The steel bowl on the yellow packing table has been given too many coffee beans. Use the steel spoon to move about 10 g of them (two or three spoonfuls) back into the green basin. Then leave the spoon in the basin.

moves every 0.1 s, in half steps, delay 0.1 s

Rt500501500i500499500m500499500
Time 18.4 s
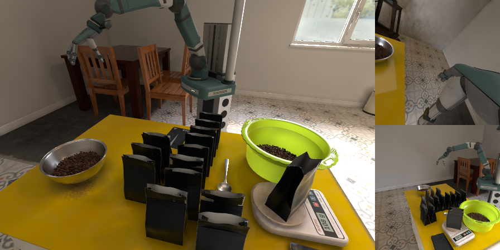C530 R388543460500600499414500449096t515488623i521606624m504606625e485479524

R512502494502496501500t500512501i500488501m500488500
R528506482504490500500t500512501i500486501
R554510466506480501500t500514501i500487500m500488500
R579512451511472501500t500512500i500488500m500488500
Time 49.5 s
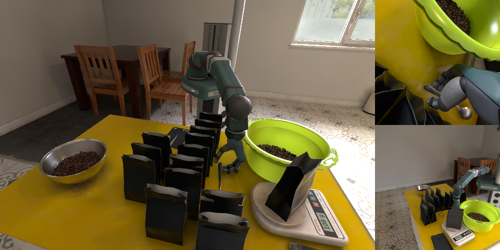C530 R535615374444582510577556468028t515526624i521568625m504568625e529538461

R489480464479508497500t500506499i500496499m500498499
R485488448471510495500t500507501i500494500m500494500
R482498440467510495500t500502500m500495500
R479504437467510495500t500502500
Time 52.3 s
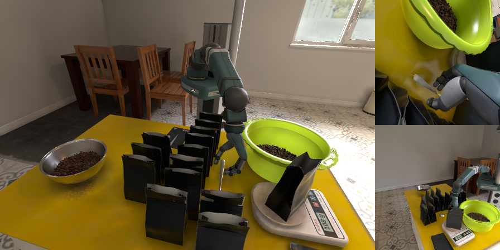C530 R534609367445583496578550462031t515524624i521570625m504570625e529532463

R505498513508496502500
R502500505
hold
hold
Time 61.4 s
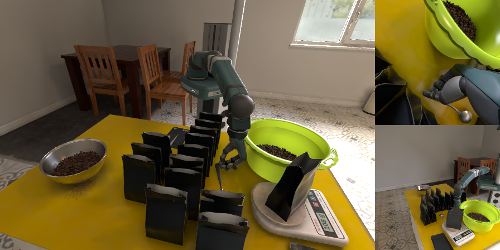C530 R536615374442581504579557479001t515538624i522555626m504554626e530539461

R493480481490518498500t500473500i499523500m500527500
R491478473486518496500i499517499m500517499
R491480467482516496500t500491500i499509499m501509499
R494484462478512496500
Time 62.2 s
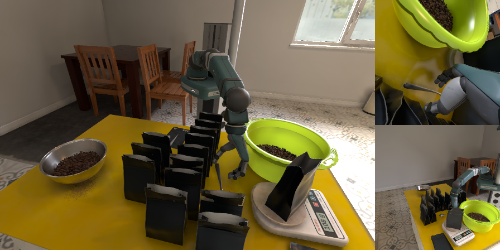C530 R534609359447585492576543452054t515512625i521581626m504582625e528537462

R496492456475504497500
R496496458478504496500
R495498460477502498500
R492502461477500498500
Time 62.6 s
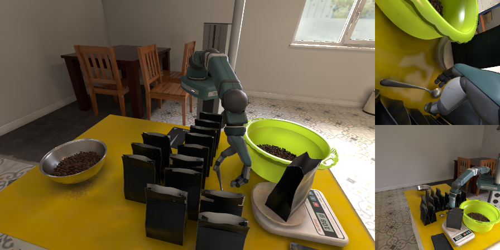C530 R533608350449584479576532443054t515512625i521581626m504582625e527538461

R491504463477500498500
R491506463479500499500
R492506465479500499500
R495512473483500499500
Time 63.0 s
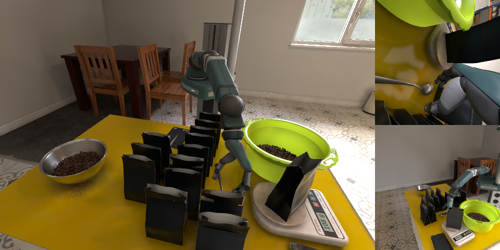C530 R531609342450580468576523439054t515512625i521581626m504582625e526541461

R498518486489500499500
R499524493
R499526497496500500500
R498524499
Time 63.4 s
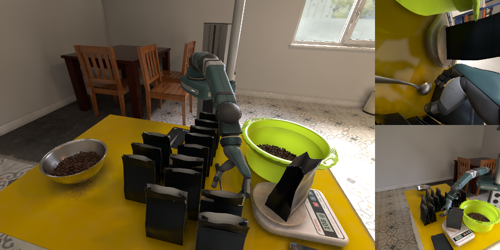C530 R531612339450578462576519438054t515512625i521581626m504582625e526544460

R500522500
R500518500
R500512500
R500504500
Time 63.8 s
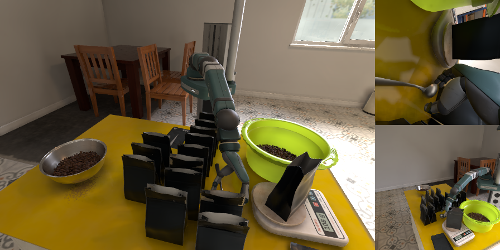C530 R531617339450578462576518437054t515512625i521581626m504582625e526546460

R500502500
hold
hold
R500500500
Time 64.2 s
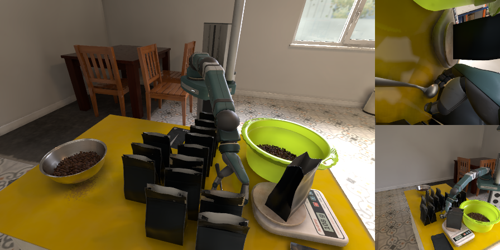C530 R531617339450578461576518437054t515512625i521581626m504582625e526547460

R499498502t501501500
R495498502499498502500t501506500i500497500m500499500
R491498500501498503500t501512499i500493500m500497500
R489500499t501517497i499489498m500494499
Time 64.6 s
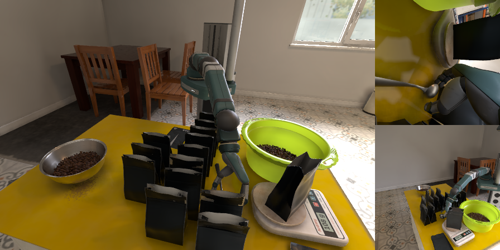C530 R530617339450577461576518438050t515515625i521579626m504581625e526546460

R487500500501500503500t501514497i500490498m500493499
R486500502t499497500i500499500m500496500
R488498501501500503500t499494502i500502501m500501501
R496492505504498502500t499492502i500503501m500499501
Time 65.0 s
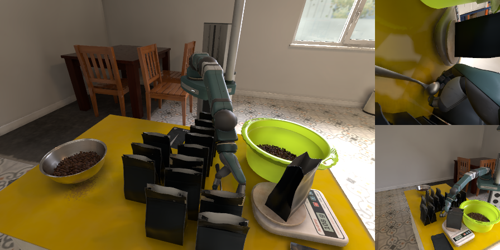C530 R527617339449577461576520438032t516526623i521571625m504575625e525546460

R500484509506498501500
R502480510506498501500
R503480508506498501500
R509488504504492506500
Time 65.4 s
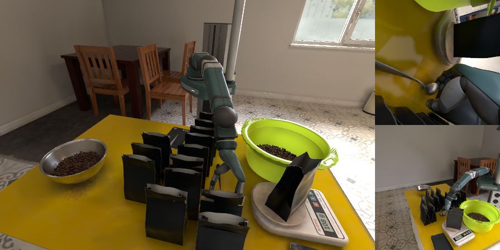C530 R527614341448578464577523440038t515521624i521573625m504574625e525544460

R515492501500486509500
R516496499499484511500
R517496497498482513500
R519496498498482513500
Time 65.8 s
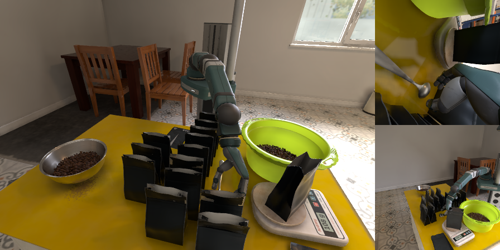C530 R530613341447574459580529448038t515521624i521573625m504574625e527544460

R519496498497482512500
R517496497497482512500
R514496498498484513500t500501500
R506496501499492506500t500505500i500498500m500498500
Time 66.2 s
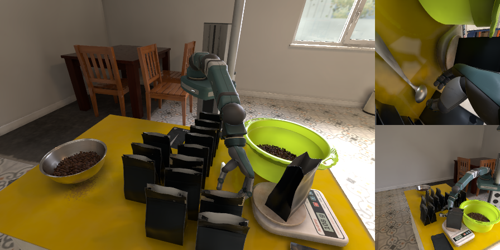C530 R534611339446568450584537459038t515521624i521573625m504574625e528544460

R499494502501502498500t500501500i500501500m499500500
R493492501501508494500t500505500i500497500m500498500
R490494502501510494500t500499500i500501500m500499500
R488496503502512492500t500504500i500497500m500498500
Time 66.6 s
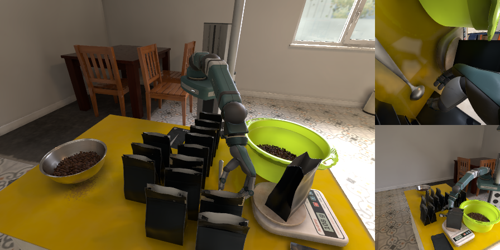C530 R533610340446569452583535456032t515525624i521571625m504572625e528542461

R486500502503516488500t500501500i500497500m500496500
R483502503502518487500t500505499i500497500m500499500
R481502502502518487500t500501500i500497500m500496500
R483500503502516487500t500504499m500499499
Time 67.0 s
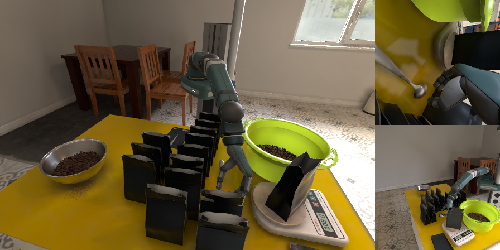C530 R531611341447574459580529448027t515527624i521569625m504570625e526542460

R484502501501516489500t500501500i500497500m500496500
R484500501501516489500t500503500m500499500
R486496502501514489500t500499500m500498500
R497486501501504498500t500504499i500496499
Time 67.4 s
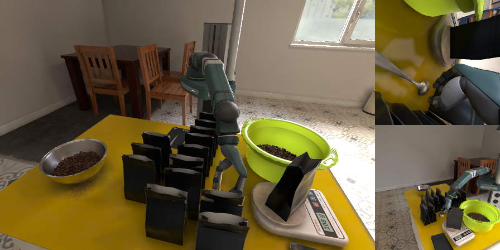C530 R527611341449579466576523439022t515529624i521566625m504567625e525542460

R513470500501490507500t500498500i500501500m500501500
R521462501499482511500t500504500i500498500m500499500
R520464500498482513500t500508498i500495499m500497499
R511478501t501511497i500493498m500496499
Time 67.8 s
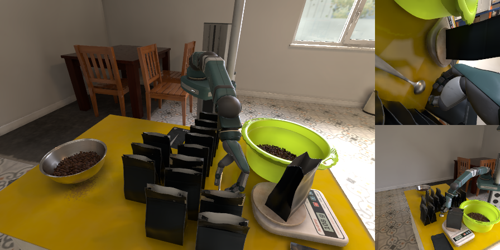C530 R530604341447576461579527445016t516533623i521563625m504565625e526539461

R504492500501496503500t500495501i500503501m500500501
hold
Rm500502501
Rt499494501i500504500m500503500
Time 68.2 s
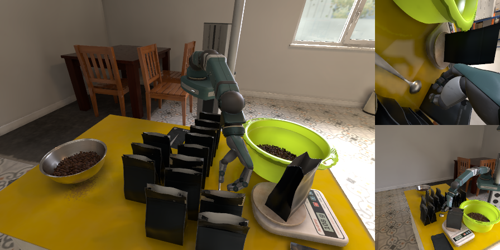C530 R531603341447575461580528447021t515529624i521565626m504565626e526539461

R502494505501496503500
R503484512504492506500
R503468521506486512500t500499500
R504460529508480515500
